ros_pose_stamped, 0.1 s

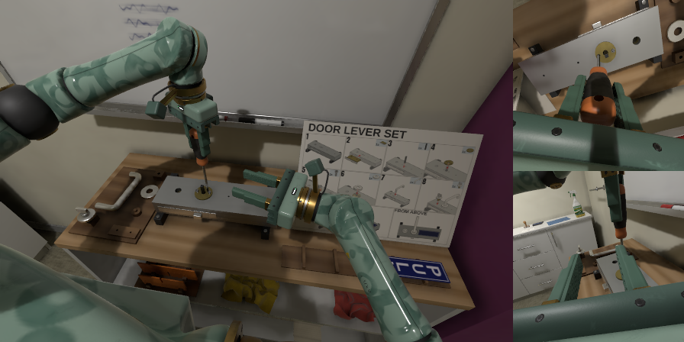R 436 -129 223, 25 97 -1, 97 -25 3, 44. L 513 -11 247, -1 0 -100, 55 83 0, 33. Base. Camera 105 -202 584, 72 10 -69, 15 -99 1
right_pose: {position: {x: 0.4361, y: -0.1289, z: 0.2229}, orientation: {x: -0.553, y: -0.443, z: -0.564, w: 0.424}}
right_gripper: {position: 0.0435}
left_pose: {position: {x: 0.5133, y: -0.0106, z: 0.2469}, orientation: {x: -0.288, y: -0.958, z: 0.001, w: 0.003}}
left_gripper: {position: 0.0328}
base: {forward: 0.0000, left: 0.0000, turn_left: 0.000}

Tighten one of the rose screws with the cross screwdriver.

right_pose: {position: {x: 0.4359, y: -0.1290, z: 0.2230}, orientation: {x: -0.554, y: -0.443, z: -0.564, w: 0.424}}
left_pose: {position: {x: 0.5149, y: -0.0105, z: 0.2514}, orientation: {x: -0.052, y: -0.999, z: -0.002, w: 0.005}}
left_gripper: {position: 0.0000}
